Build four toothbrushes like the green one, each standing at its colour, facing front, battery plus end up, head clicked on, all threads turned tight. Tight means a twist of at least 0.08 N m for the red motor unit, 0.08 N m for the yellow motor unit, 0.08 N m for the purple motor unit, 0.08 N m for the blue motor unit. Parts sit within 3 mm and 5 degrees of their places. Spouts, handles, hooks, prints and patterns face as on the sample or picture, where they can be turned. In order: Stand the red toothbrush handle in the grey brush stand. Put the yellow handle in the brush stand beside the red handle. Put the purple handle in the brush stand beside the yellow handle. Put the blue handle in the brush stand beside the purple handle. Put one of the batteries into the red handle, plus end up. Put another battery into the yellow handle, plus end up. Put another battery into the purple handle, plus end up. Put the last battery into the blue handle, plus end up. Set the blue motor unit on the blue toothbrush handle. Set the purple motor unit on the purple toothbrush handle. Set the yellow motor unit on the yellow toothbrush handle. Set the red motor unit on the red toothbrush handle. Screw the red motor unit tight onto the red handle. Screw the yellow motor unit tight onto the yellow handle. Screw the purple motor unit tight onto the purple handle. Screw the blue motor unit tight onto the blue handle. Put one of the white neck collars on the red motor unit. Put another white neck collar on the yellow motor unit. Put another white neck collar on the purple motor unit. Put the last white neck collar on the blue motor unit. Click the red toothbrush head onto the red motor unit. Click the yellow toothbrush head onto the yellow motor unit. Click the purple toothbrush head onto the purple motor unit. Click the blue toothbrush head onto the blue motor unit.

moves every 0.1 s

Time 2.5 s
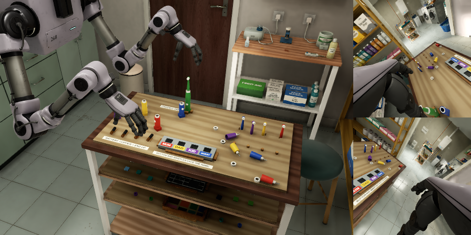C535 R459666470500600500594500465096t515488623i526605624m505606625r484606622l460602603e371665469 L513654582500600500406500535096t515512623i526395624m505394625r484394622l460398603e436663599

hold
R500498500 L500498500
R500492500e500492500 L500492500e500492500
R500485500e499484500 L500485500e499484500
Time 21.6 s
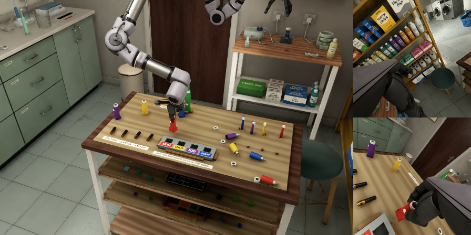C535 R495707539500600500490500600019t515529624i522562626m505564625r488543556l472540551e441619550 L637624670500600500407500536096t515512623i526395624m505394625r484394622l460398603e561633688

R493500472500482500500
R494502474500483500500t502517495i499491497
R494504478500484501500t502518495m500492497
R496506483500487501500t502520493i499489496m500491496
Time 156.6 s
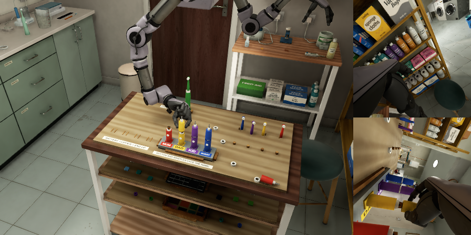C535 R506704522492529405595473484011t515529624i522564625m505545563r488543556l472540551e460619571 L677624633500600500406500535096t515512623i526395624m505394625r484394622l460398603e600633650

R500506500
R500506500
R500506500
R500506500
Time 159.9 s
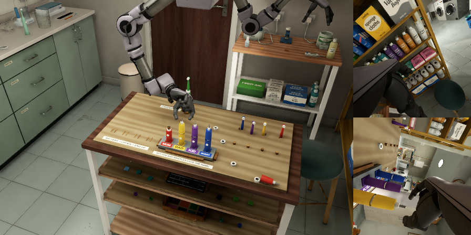C535 R509688518487535407597483480026t515518624i523574626m505543574r489540566l473538559e451607572 L677624633500600500406500535096t515512623i526395624m505394625r484394622l460398603e600633650

R529471473513502514500
R534483472514501514500
R533492474515500513500
R532497476515500512500
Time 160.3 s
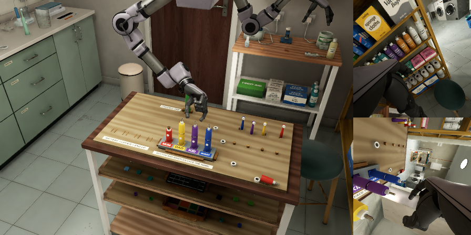C535 R521683507477551417597507478026t515518624i523574626m505543574r489540566l473538559e448603567 L677624633500600500406500535096t515512623i526395624m505394625r484394622l460398603e600633650

R532499479515499512500
R531502482516499511500
R531504484517498511500
R530506487517498510500
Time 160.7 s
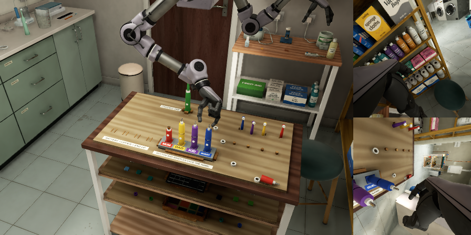C535 R533684500470564430595527484026t515518624i523574626m505543574r489540566l473538559e455614565 L677624633500600500406500535096t515512623i526395624m505394625r484394622l460398603e600633650

R530508490518497510500
R529509492518496510500
R528509495518495509500
R528510497518494508500
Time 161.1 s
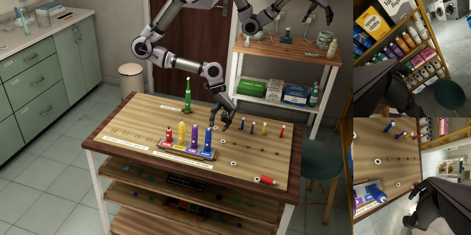C535 R545688498465576445591541498026t515518624i523574626m505543574r489540566l473538559e467626556 L677624633500600500406500535096t515512623i526395624m505394625r484394622l460398603e600633650

R528511498519494507500
R527511500519494507500
R526511502519493506500
R526511504519493504500
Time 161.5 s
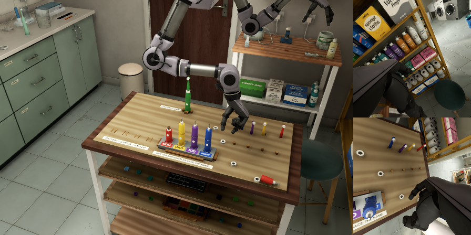C535 R556693499462585463586547519026t515518624i523574626m505543574r489540566l473538559e479632542 L677624633500600500406500535096t515512623i526395624m505394625r484394622l460398603e600633650

R525512504519492504500
R525513505519492503500
R525514506519491502500
R524515507518491501500
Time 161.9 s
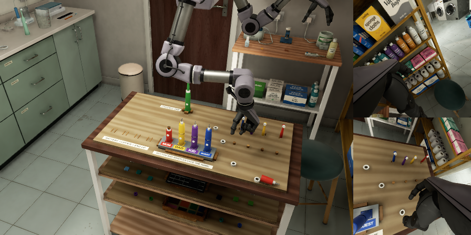C535 R566699502462590481580543541026t515518624i523574626m505543574r489540566l473538559e493636533 L677624633500600500406500535096t515512623i526395624m505394625r484394622l460398603e600633650

R523515508518490500500
R522517510518490500500
R522518509517490499500
R521520510517490498500
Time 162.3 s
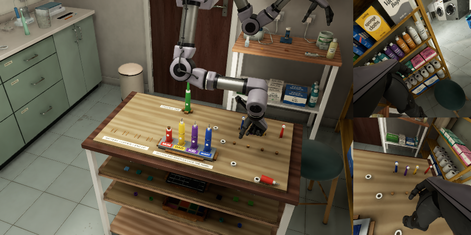C535 R575706506463593499573530561026t515518624i523574626m505543574r489540566l473538559e507639529 L677624633500600500406500535096t515512623i526395624m505394625r484394622l460398603e600633650

R520523509517489497500
R517523507516489497500
R512522505513491497500
R506517503509494497500
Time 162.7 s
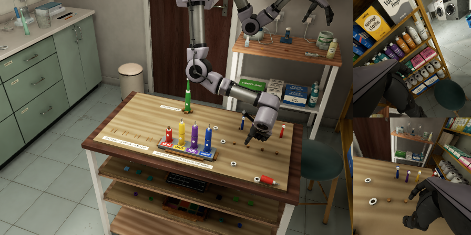C535 R582716510466593514564512576026t515518624i523574626m505543574r489540566l473538559e523639526 L677624633500600500406500535096t515512623i526395624m505394625r484394622l460398603e600633650

R503510502505497498500
hold
hold
hold
hold
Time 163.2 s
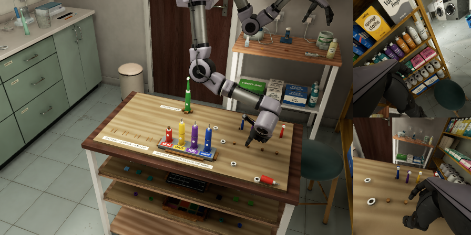C535 R582717510467593516563509577026t515518624i523574626m505543574r489540566l473538559e527638526 L677624633500600500406500535096t515512623i526395624m505394625r484394622l460398603e600633650

B502496500
B509487500
R500500498 B518474500
B525463500
